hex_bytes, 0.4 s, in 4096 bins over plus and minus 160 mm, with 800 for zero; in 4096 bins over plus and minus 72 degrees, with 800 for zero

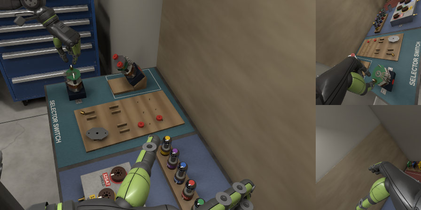R 64 247 162, 56 14 82, 83 -6 -55, 96, tips 15 -12 123, 21 106 124, 4 106 125, -13 107 122, -28 104 102. L -277 547 784, 3 100 -2, -95 3 30, 7, tips 15 -31 124, 15 -63 126, 6 -44 74, -10 -39 65, -21 -39 59. Base. Camera 684, 6 69 72, 100 -9 0

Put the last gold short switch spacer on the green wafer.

8008008008008008000008008008008008008008008008008008008008008008008097FD808800800800EB08008008008008008008008008008017F480F800800800800800800
